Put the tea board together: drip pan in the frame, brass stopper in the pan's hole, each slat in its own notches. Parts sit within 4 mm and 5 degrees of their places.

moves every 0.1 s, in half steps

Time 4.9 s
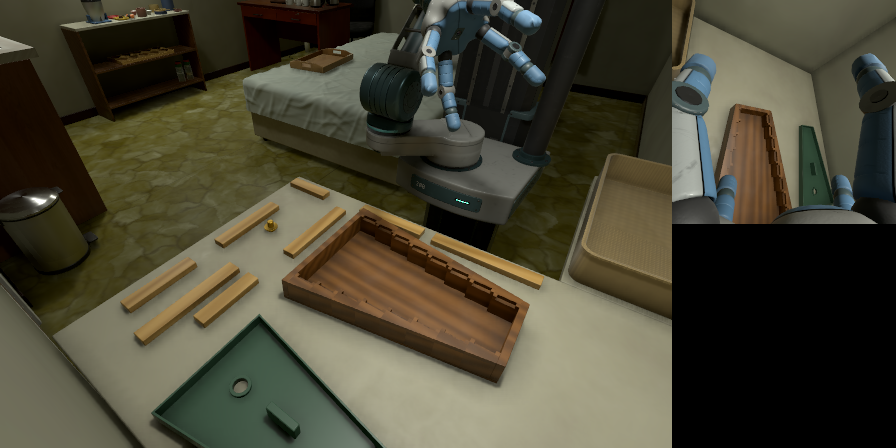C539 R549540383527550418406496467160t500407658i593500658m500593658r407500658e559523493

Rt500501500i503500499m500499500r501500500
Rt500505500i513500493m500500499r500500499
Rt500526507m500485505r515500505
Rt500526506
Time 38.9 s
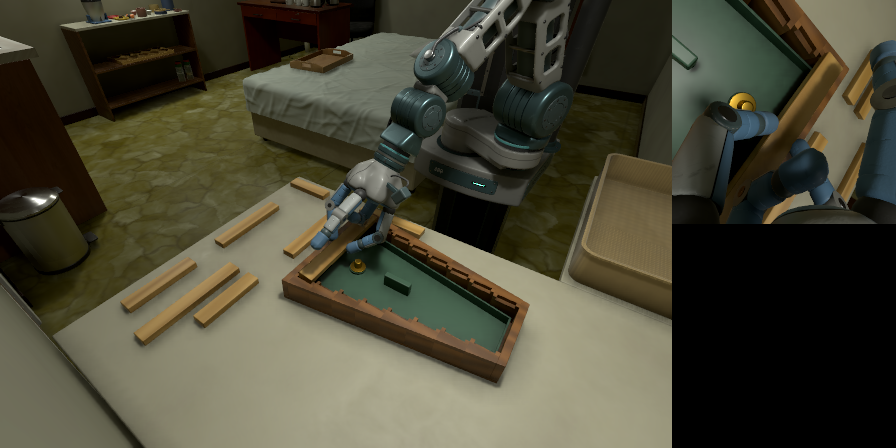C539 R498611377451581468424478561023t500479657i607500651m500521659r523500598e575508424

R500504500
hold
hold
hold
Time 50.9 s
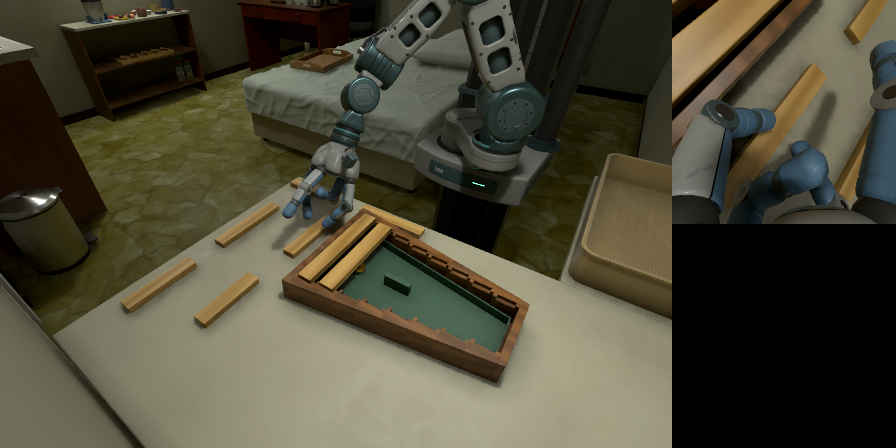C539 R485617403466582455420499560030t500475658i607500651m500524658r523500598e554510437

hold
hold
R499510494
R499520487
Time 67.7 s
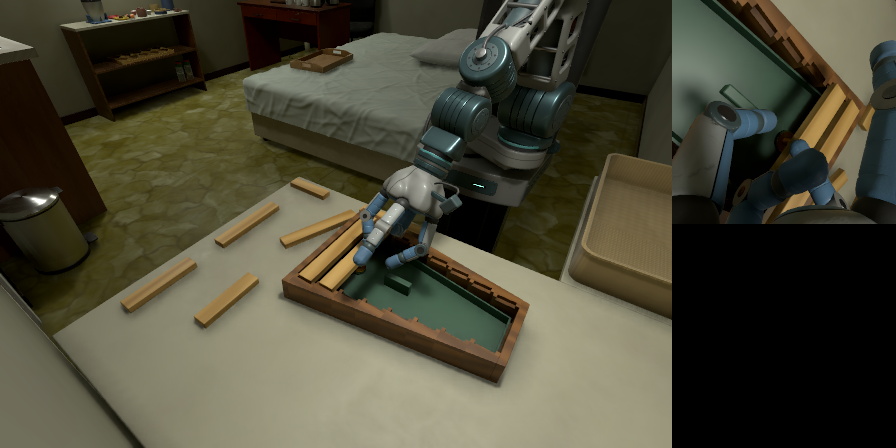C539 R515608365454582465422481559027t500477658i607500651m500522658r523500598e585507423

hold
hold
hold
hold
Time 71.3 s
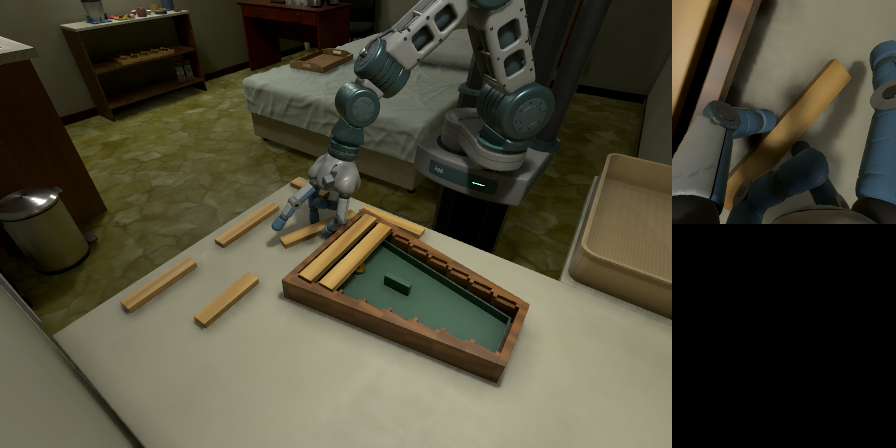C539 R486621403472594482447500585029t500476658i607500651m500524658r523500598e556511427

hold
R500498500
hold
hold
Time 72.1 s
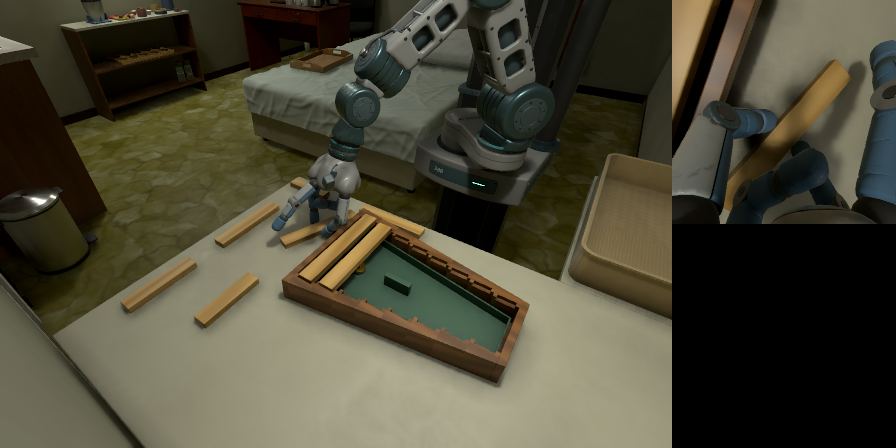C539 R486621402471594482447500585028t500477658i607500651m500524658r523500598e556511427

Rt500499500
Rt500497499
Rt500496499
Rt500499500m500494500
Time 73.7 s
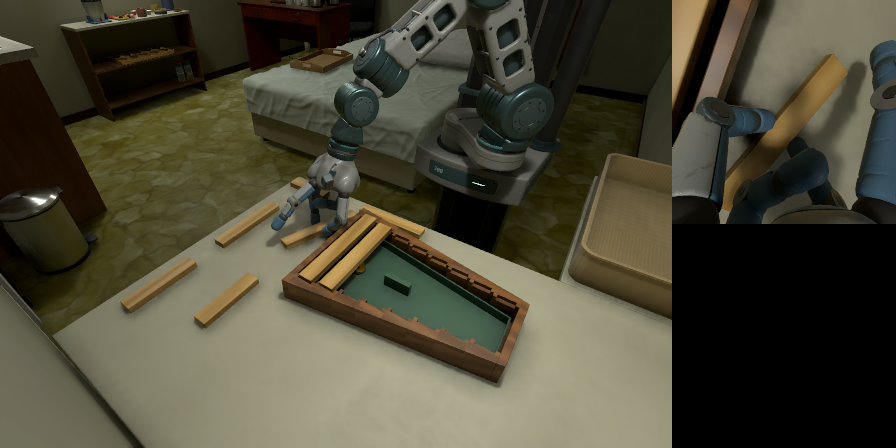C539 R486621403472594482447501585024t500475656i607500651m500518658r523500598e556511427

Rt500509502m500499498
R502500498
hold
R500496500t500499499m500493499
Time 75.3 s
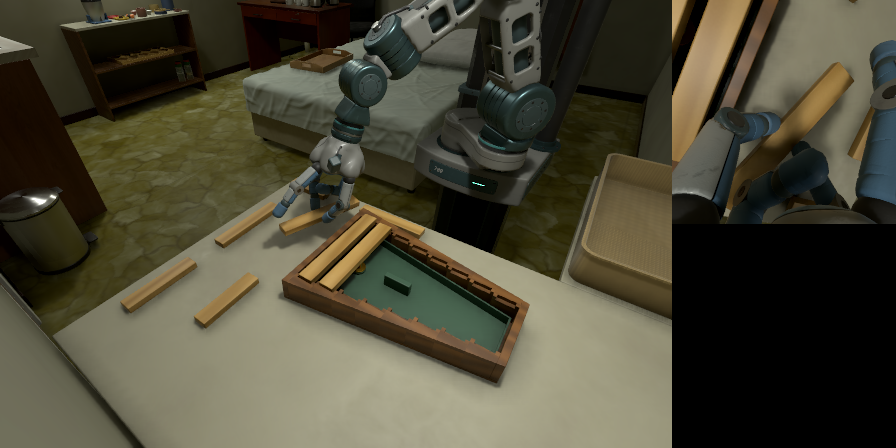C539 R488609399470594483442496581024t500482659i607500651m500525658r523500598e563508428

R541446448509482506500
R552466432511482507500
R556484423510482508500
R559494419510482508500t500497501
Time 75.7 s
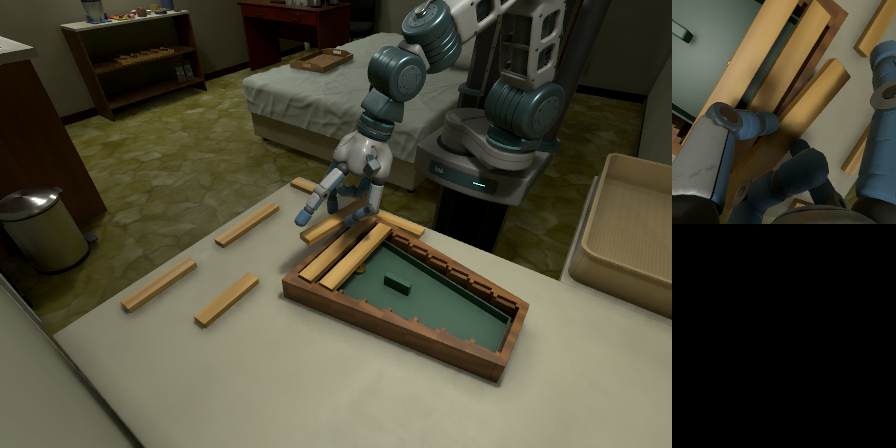C539 R499602385467593486432487572024t500479657i607500651m500522659r523500598e575506425

R559500421508482508500t500495501
R558504423508482510500t500495501
R552510432506484510500
R543516444506486508500t500504499m500494498
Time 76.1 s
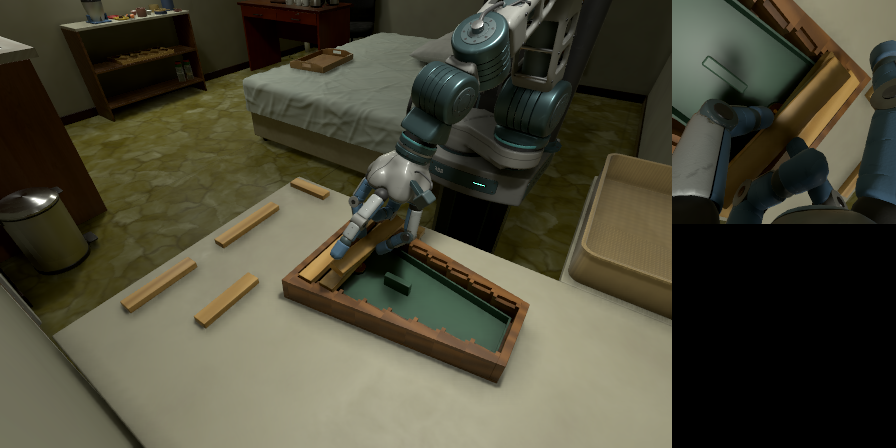C539 R511604369463592487425478562025t500472659i607500651m500517657r523500598e581507420

R527522463505490505500t500509497m500494498
R515524481502494502500
R506516493t500506498
Rt500507498
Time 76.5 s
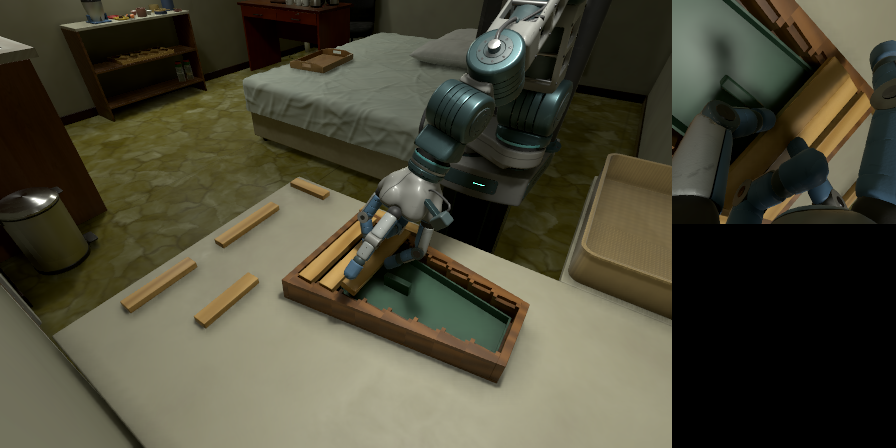C539 R514608365462591487423476559024t500475658i607500651m500518658r523500598e581508416

Rt500510497
Rt500512496
Rt500513495
R500500500499498494500t500512495
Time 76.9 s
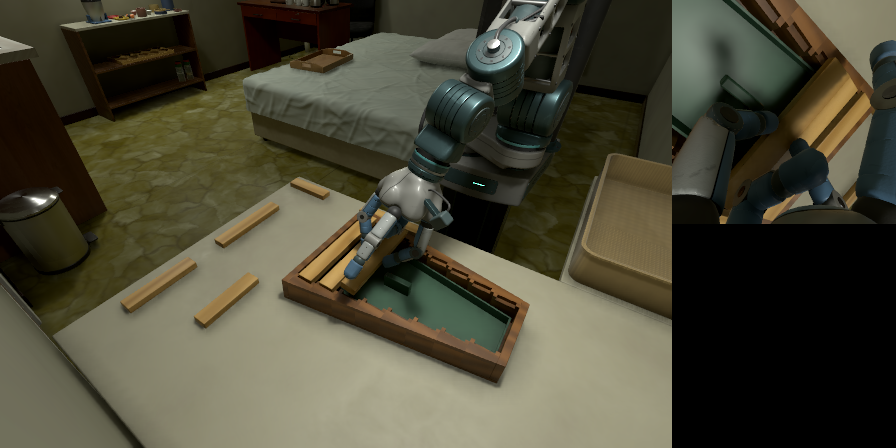C539 R514608365462592487423476559023t500480657i607500651m500522659r523500598e581508416

R500500498500496490500
R498504500499496494500
R500508500
R498506500
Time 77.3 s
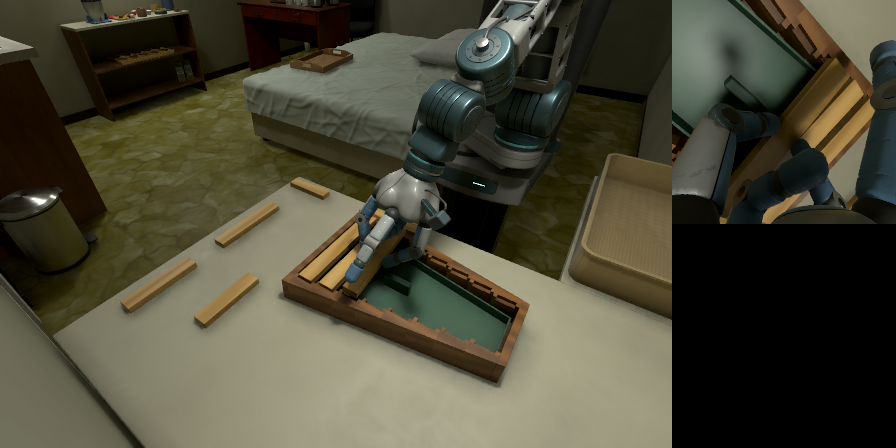C539 R514609365466593486421480557023t500481657i607500651m500523660r523500598e579508416

R497504495
R499504496498500500500
R502506498498500502500
R504504501498500502500
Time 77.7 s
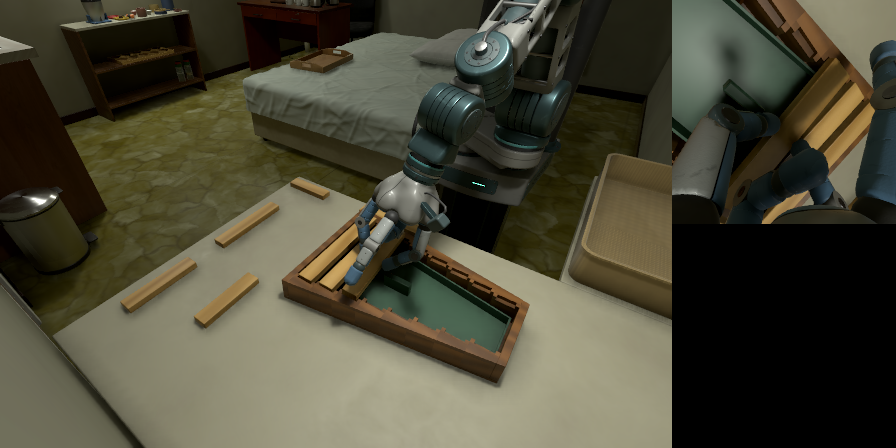C539 R514610364465593485421480557023t500481657i607500651m500523660r523500598e579509416

R504504501
hold
R500502500
hold
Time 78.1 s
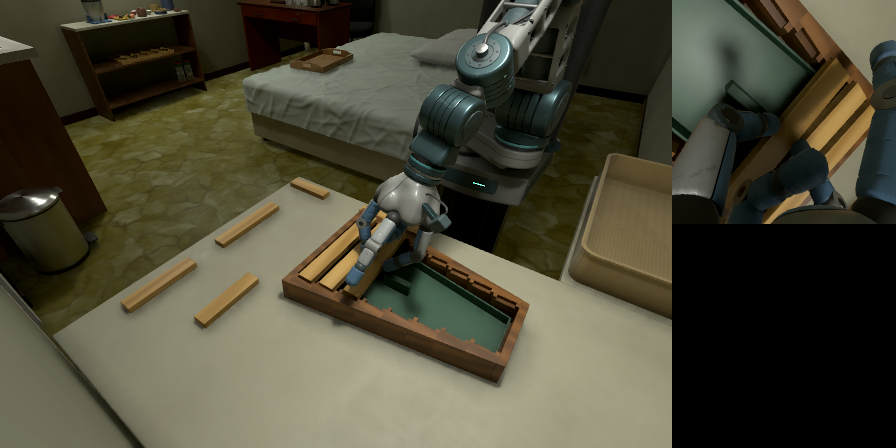C539 R514610364465592484421480558023t500481657i607500651m500523660r523500598e579509416

R500502502
hold
Rt500495501
R500500500t500492501
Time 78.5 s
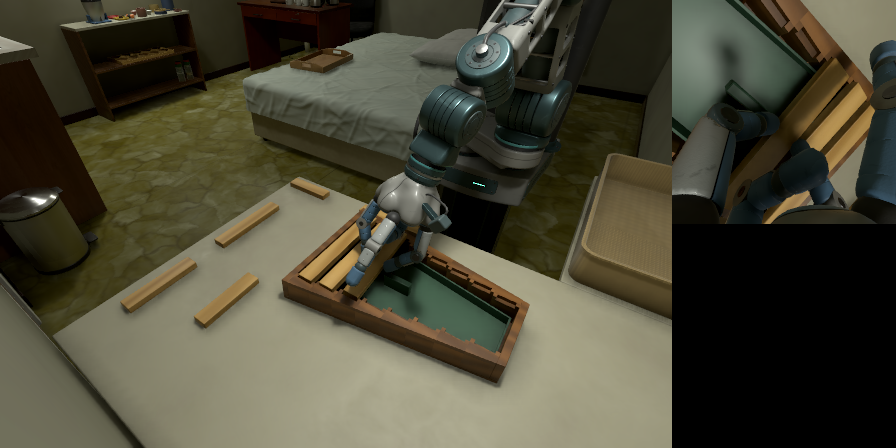C539 R514610364465593484421480558024t500478658i607500651m500521659r523500598e579509416

R502492500503506505500t500490502
R504482499506508510500
R507486497504506509500t500502499
Rt500506499
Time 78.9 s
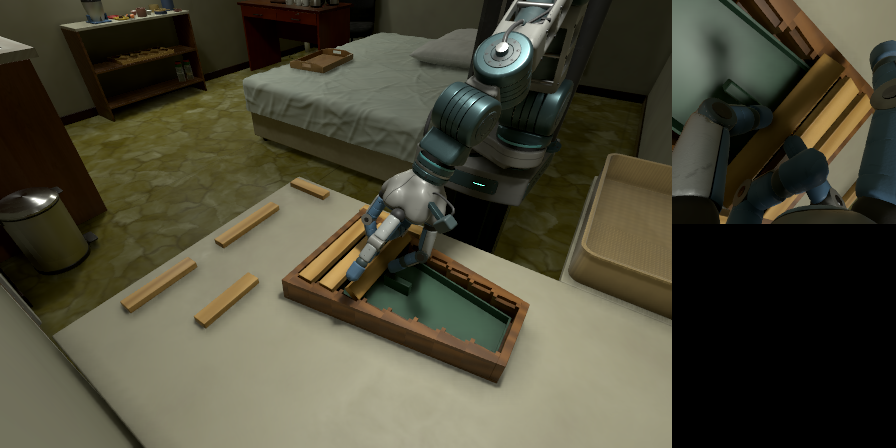C539 R515608364460591488424475560022t500472658i607500651m500513656r523500598e582509415

hold
Rt500504499
Rt500489499
hold
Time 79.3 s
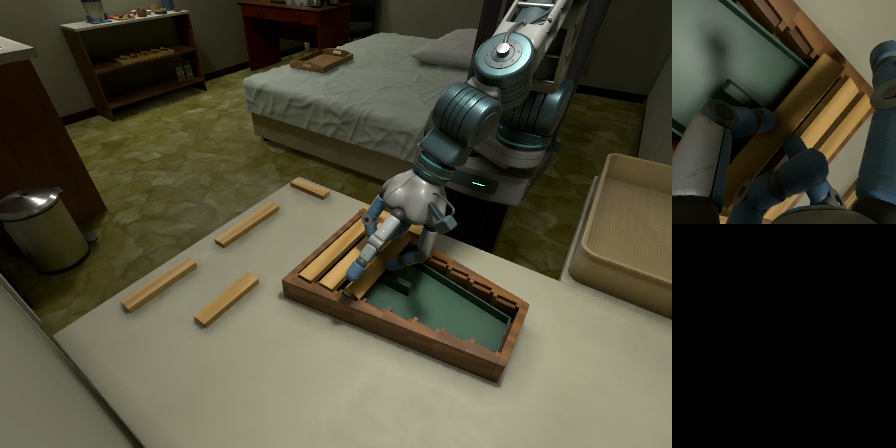C539 R515608364460591488425474560022t500472657i607500651m500513656r523500598e582509415

Rt500488500
hold
hold
hold
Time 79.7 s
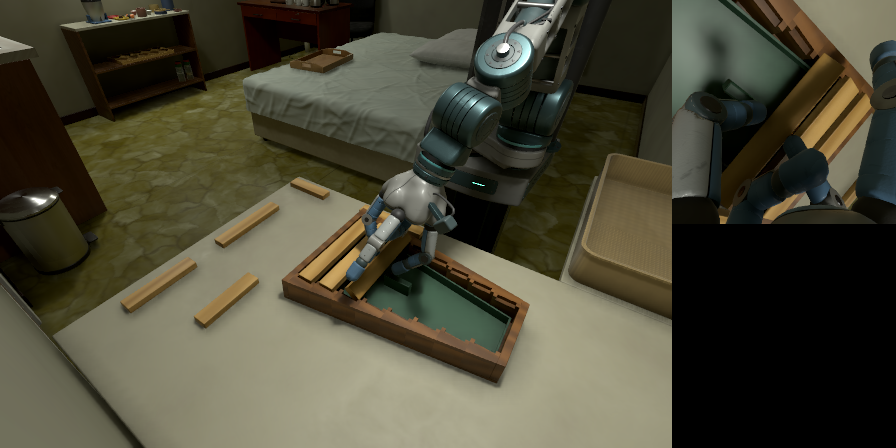C539 R515608364460591488425474560030t500464657i607500651m500513656r523500598e582509415

hold
hold
hold
hold
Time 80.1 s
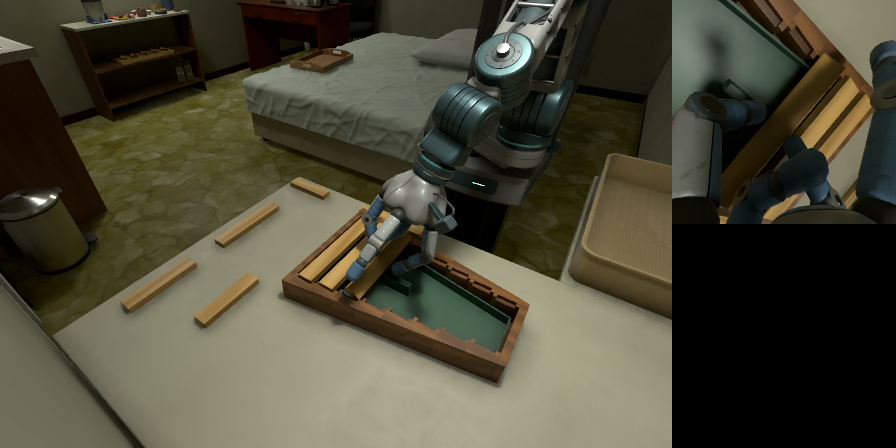C539 R515608364460591488424474560030t500464657i607500651m500513656r523500598e582509415

R498502502497500495500
R495504503494500492500
R495508505492500490500e492504508
R495508503494500490500
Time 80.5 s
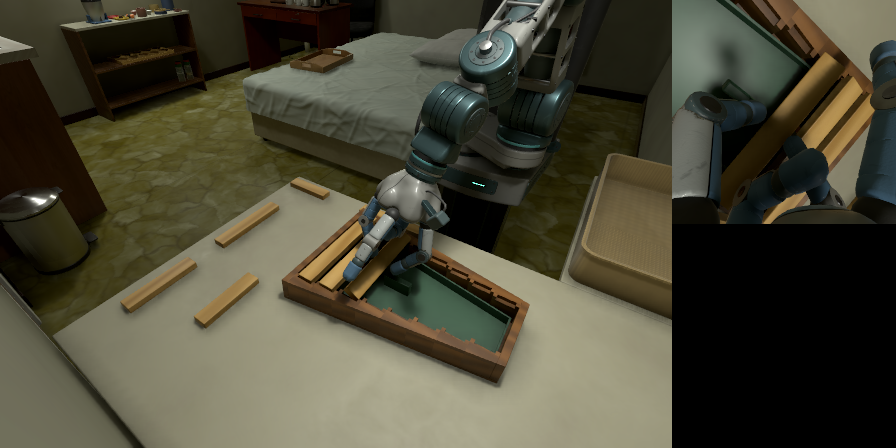C539 R514609365465592485423481561030t500464657i607500651m500513656r523500598e581509416

R497506503494500490500
R495504503494500492500
R497504503495500493500
R498504502497500495500
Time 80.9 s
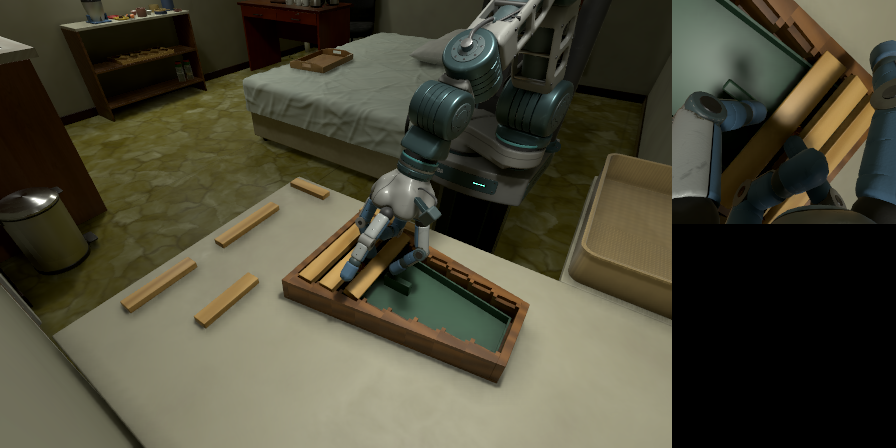C539 R513610366470594481422488562031t500464657i607500651m500513656r523500598e578509417

R496502501
R498498502
R500494502
R500492500
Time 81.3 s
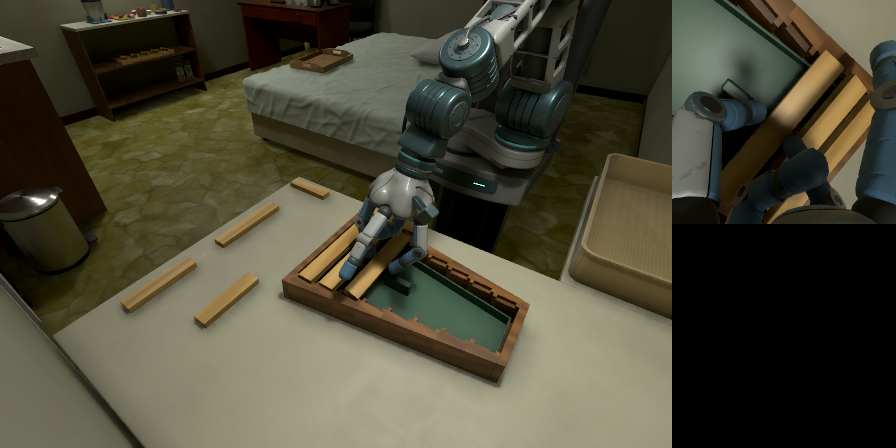C539 R513609366471594481422488562029t500464657i607500651m500512655r523500598e578509418

hold
hold
hold
R493480505498500500500
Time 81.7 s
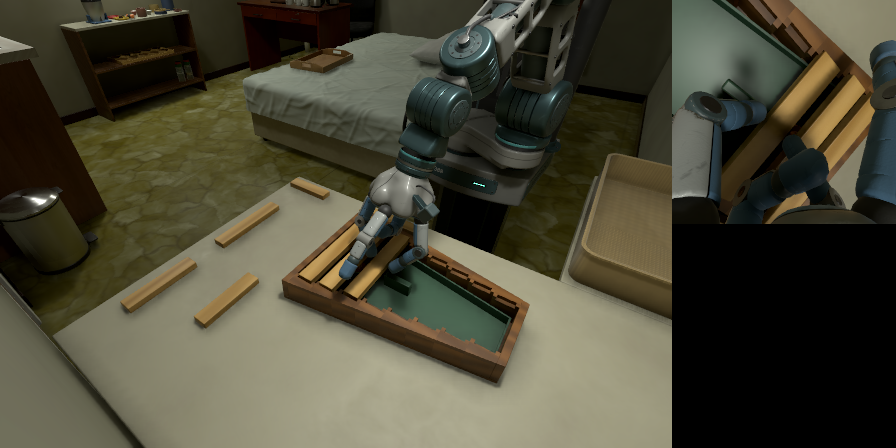C539 R513609366471594481422488562029t500464657i607500651m500511655r523500598e578509418

R483460513496500501500
R458460532494498501500
R432472548491498502500
R413490556491498502500
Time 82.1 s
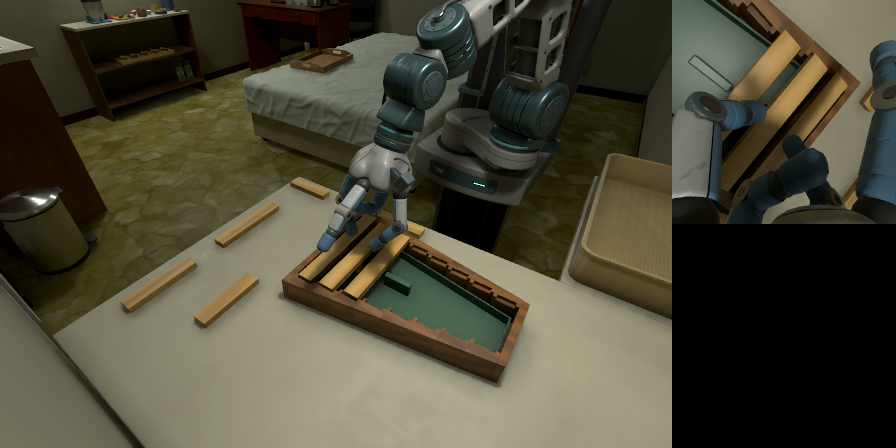C539 R502601373469592476422490562029t500464657i607500651m500511655r523500598e576507423

R411504560489498502500
R410512562489498502500
R410514564489500504500
R410514562489498504500
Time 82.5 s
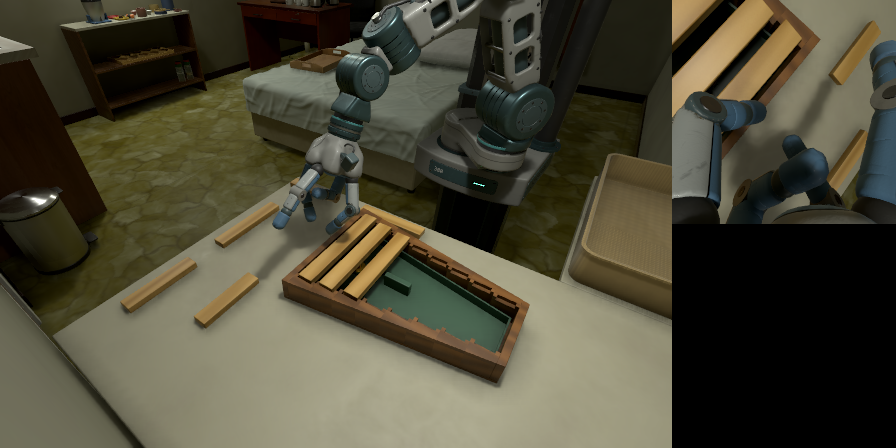C539 R483604386468589468421494562029t500464657i607500651m500511655r523500598e563507426

R411512560489498504500
R410514562489498502500
R410514562489498502500
R410516562489498504500
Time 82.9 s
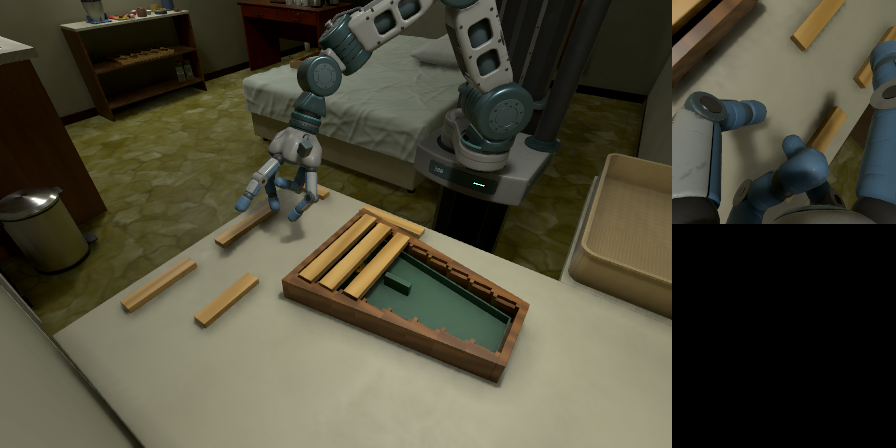C539 R463606399467586461420497560029t500464657i607500651m500511655r523500598e546511433

R413518558489500504500e422532538
R423526548489500504500e424540536
R436536539491500502500
R458540521493498503500
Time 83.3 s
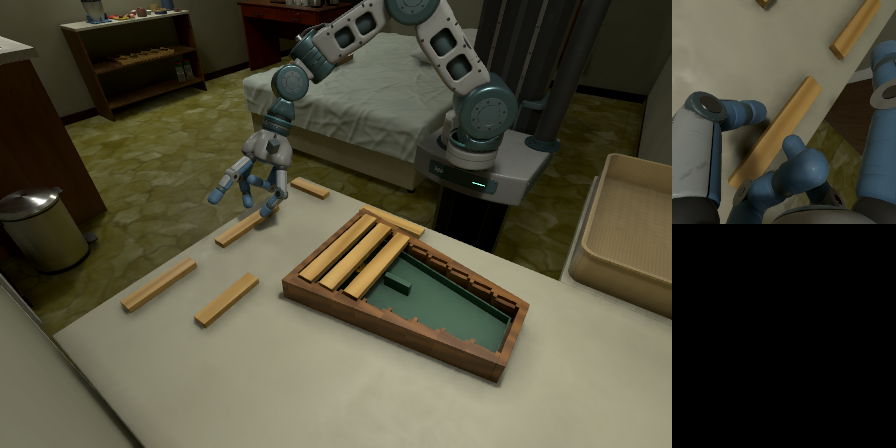C539 R448613409466583455420500560029t500464657i607500651m500511655r523500598e529518440

R480534506
R494520499
hold
hold
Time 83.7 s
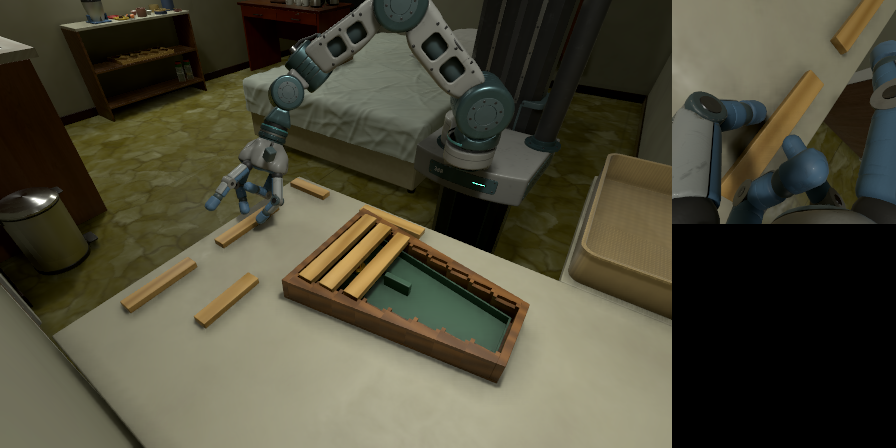C539 R446616409466582454420500560029t500464657i607500651m500511655r523500598e525522442

R502500500
Rt500511500m500508502
Rt500512500m500507501
Rm500507501
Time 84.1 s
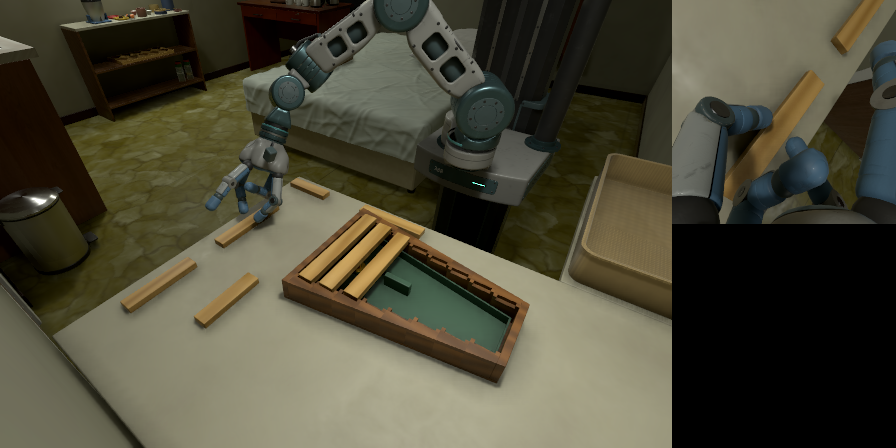C539 R446616409466582454420500560025t500473657i607500651m500517656r523500598e525521442

Rm500508501
Rm500507501
hold
hold
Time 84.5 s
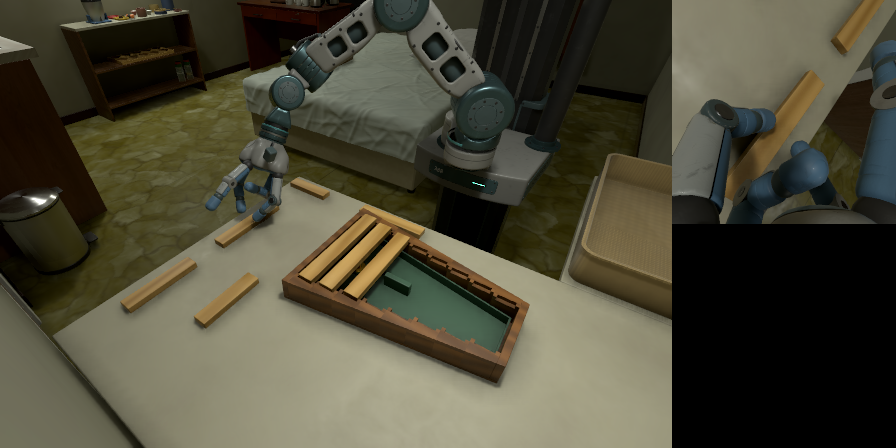C539 R447616409466582454420500560029t500475657i607500651m500524657r523500598e525521442

hold
hold
hold
R499510496
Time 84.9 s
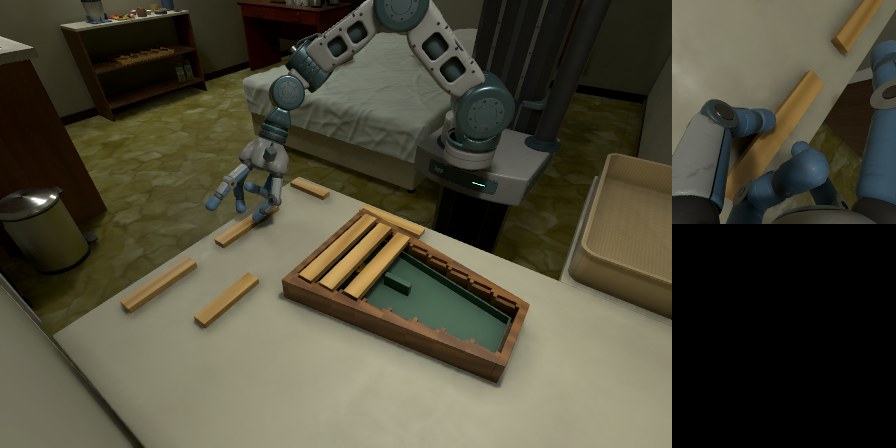C539 R446617409466582454420500560030t500475657i607500651m500524657r523500598e525521442

R497520493
R497524493
R498520498500502502500
R500512500
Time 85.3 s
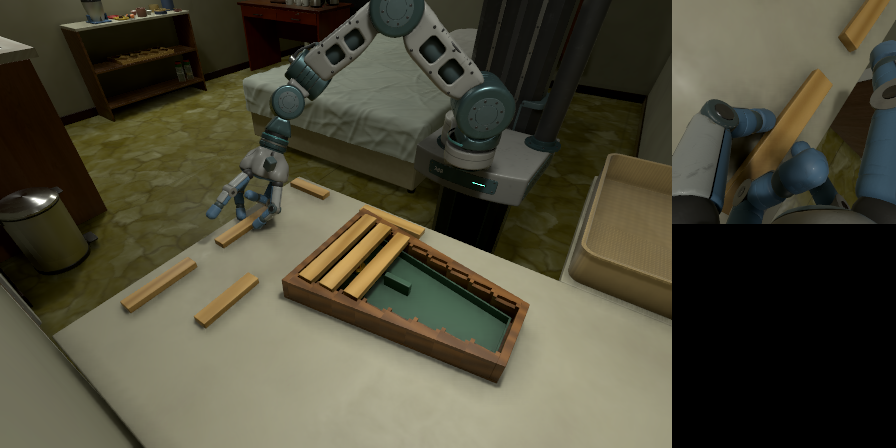C539 R446621408465582454420500560030t500475657i607500651m500524657r523500598e523523441

hold
hold
Rt500502500m500494500
hold
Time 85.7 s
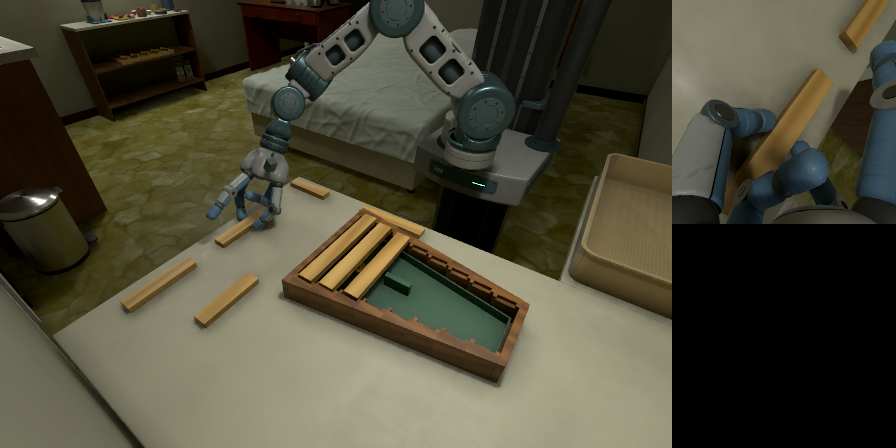C539 R446621408465582454420500560027t500476657i607500651m500522657r523500598e523524441

Rt500502500
Rt500502500m500494500
Rt500504500m500493500
Rt500505499
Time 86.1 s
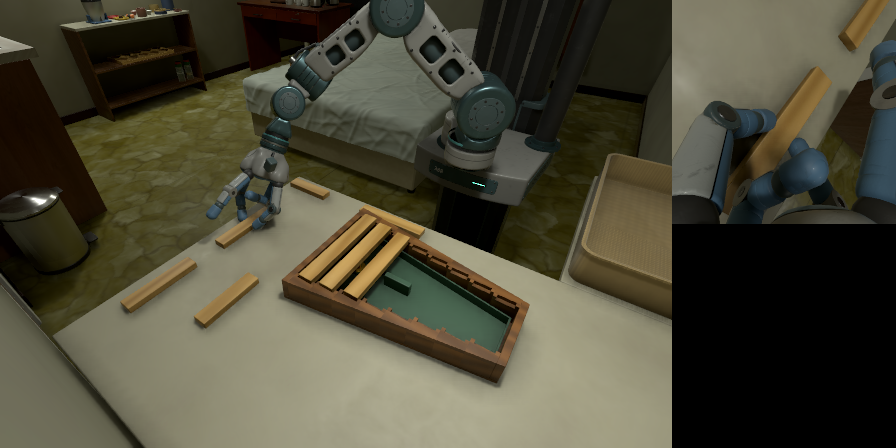C539 R446621408465582454420499560024t500476658i607500651m500520659r523500598e523524441

Rt500506499m500491498
Rt500507497m500490495
Rt500508496m500493496
hold
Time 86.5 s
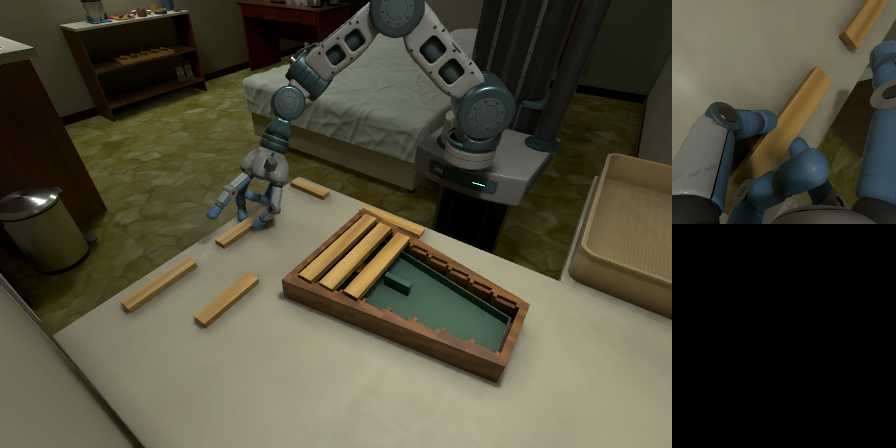C539 R446621408465582454420500560023t500478658i607500651m500520659r523500598e523524441

hold
hold
hold
R498498500
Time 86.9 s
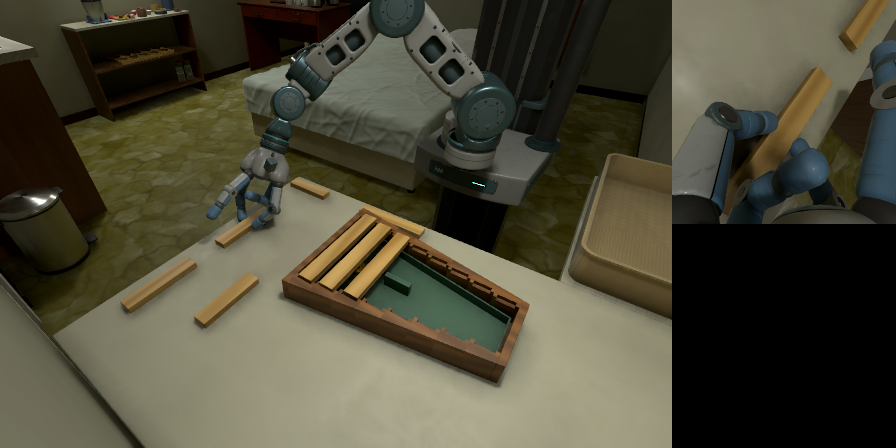C539 R446621408465582454420500560023t500479657i607500651m500521659r523500598e523524441

R498494500
R500492500
R500486500
R500482500
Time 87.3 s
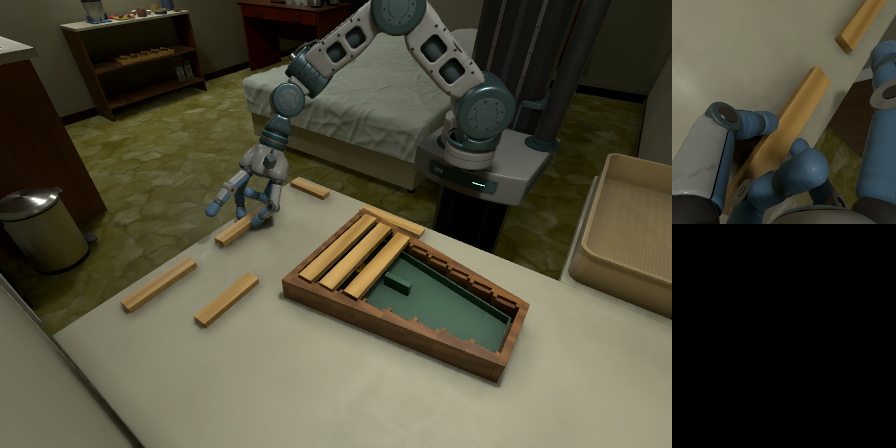C539 R446619408465582454420499560023t500479657i607500651m500521659r523500598e524523441

R500486500
hold
hold
hold
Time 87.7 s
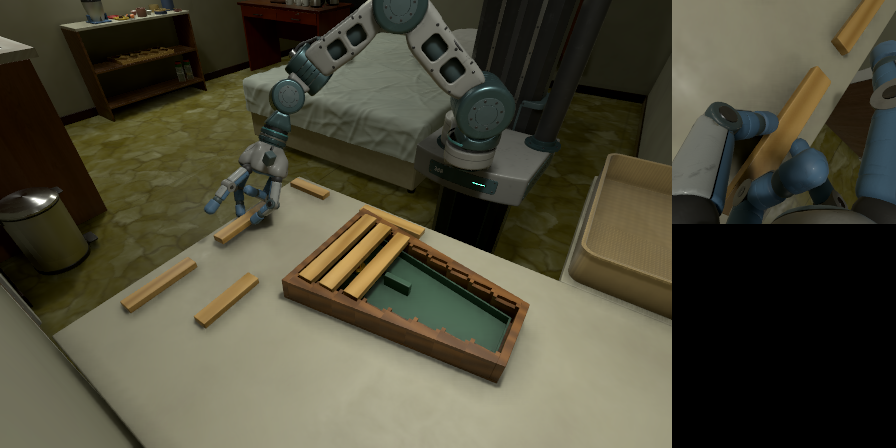C539 R446618408465582454420500560023t500479657i607500651m500521659r523500598e524522441

R504484499
R512468494
R529460482502500502500
R548460468503500503500
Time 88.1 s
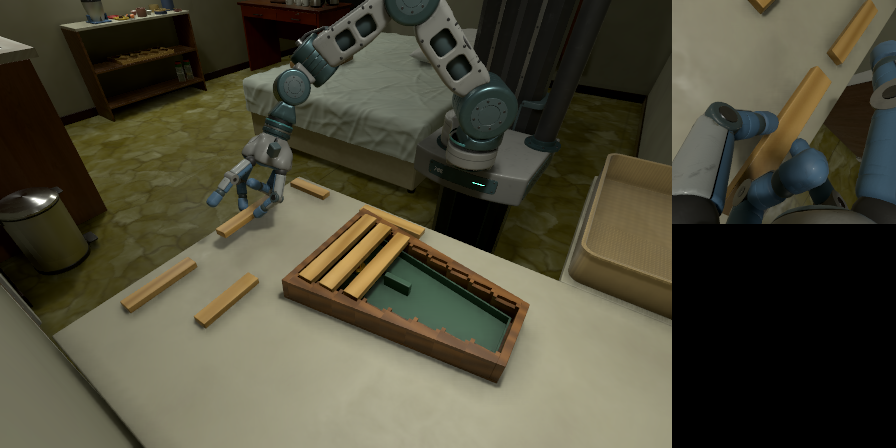C539 R450611405464582455420498560023t500479657i607500651m500522659r523500598e529519440

R565468457503500503500
R574478455503500505500
R576486454503502505500
R577488452503502505500
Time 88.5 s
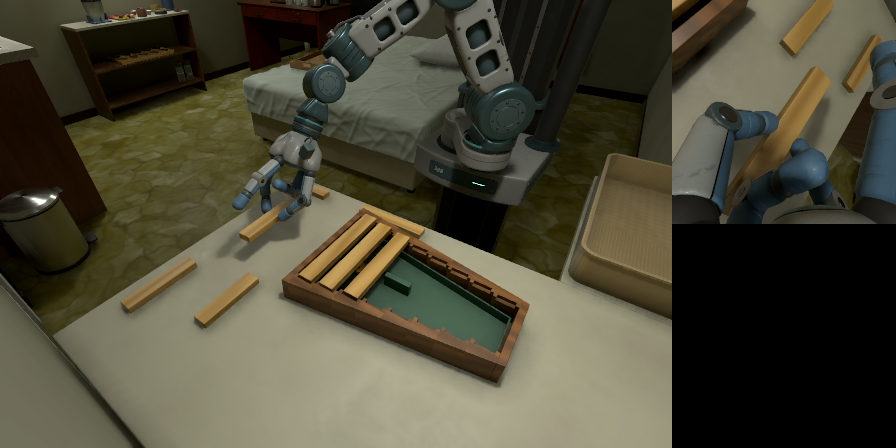C539 R466607395461581457421494561023t500479657i607500651m500522659r523500598e545512434

R577490450505500503500
R577490452505500503500
R579488450503500505500
R578488452503500505500
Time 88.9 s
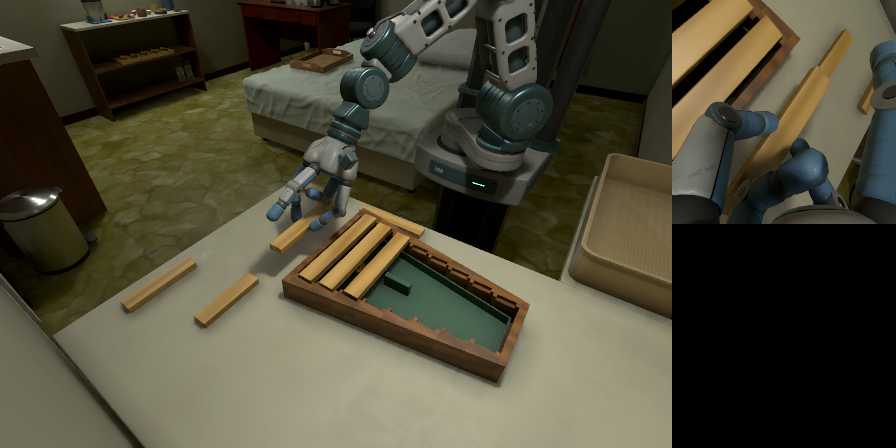C539 R483604385458581459421490561023t500479657i607500651m500522659r523500598e561508429

R577488452503502503500
R577490452503502503500
R577490450505500505500
R578490452505500505500
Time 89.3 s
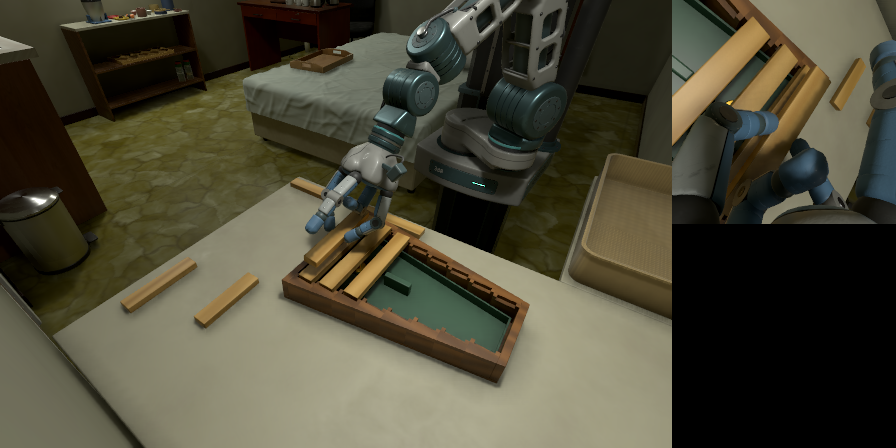C539 R499602374455581462422486561023t500479657i607500651m500522659r523500598e576505427

R578488452
R577488452503502503500
R574494453505502505500
R572502455
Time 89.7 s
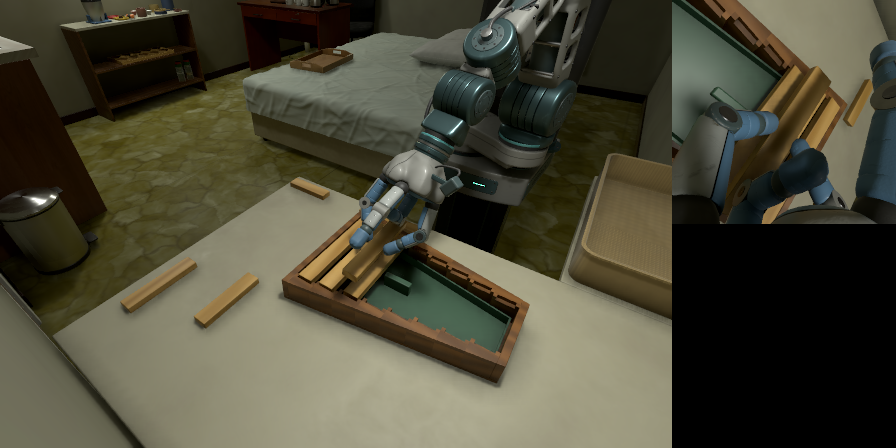C539 R516601364452580464423482562023t500479657i607500651m500522659r523500598e588505426

R559514464503500505500
R543526473e520512482
R524532483
R510526494
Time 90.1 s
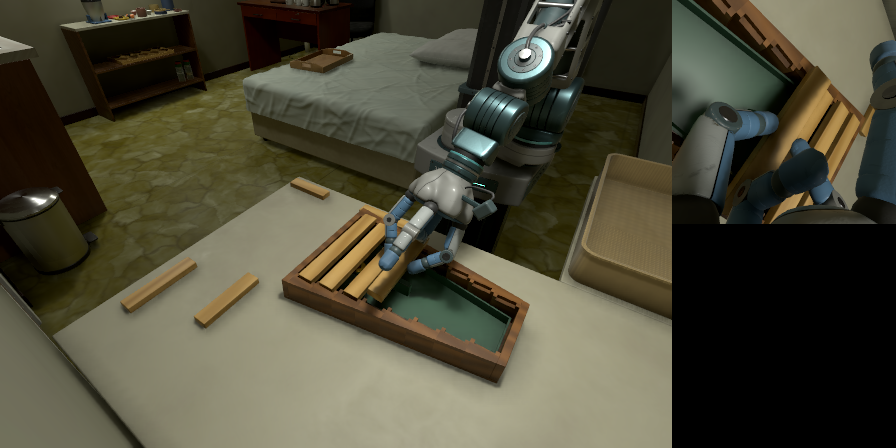C539 R523606359451580465424479561023t500479657i607500651m500522659r523500598e592507422

R500516500502500500500
hold
hold
hold
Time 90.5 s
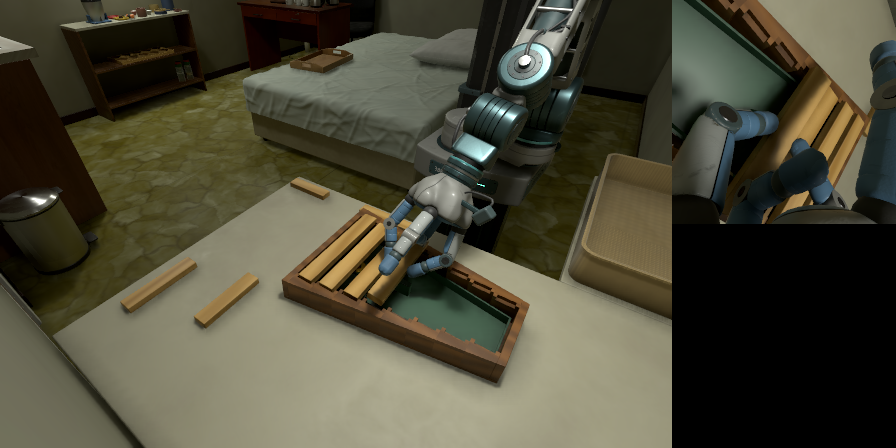C539 R523607359451580466424479561023t500479657i607500651m500522659r523500598e592507421

R500502500
R500506500502502500500
R500508500
R500508498
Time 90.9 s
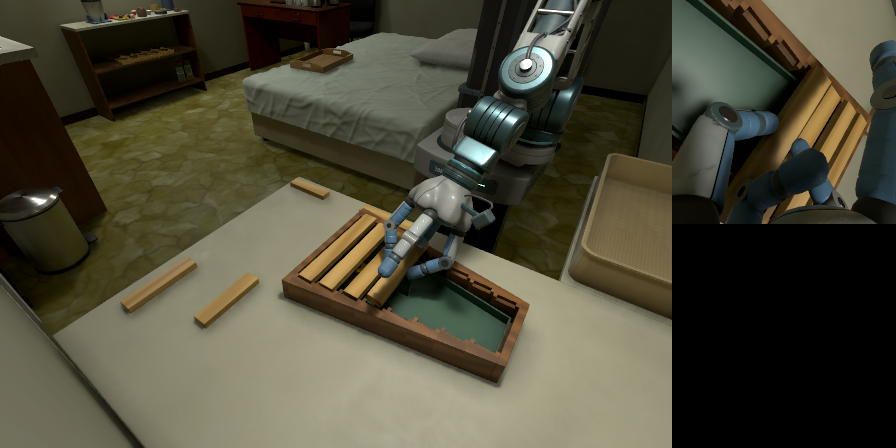C539 R523609359450580467424478562023t500479657i607500651m500522659r523500598e591508420

R498506498
R495504495
R497504497498500502500
R500504500497500503500
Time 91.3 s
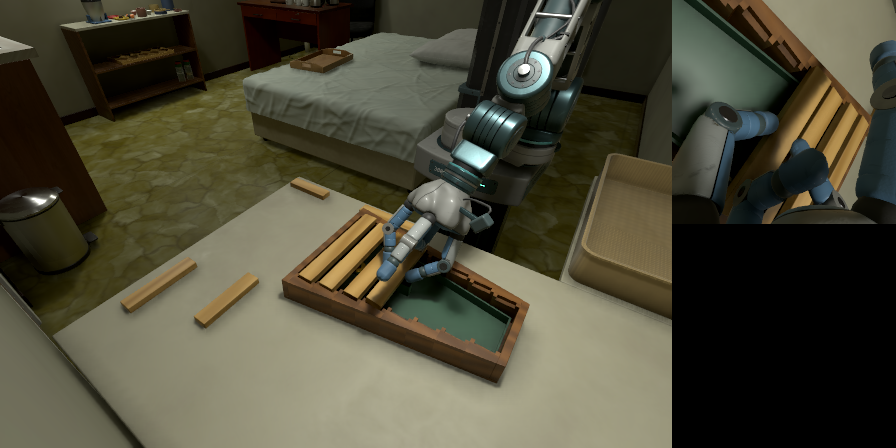C539 R523610358450580467425478562023t500479657i607500651m500522659r523500598e590508419

R502504498497500503500
R504504499
R502504498
R500504500
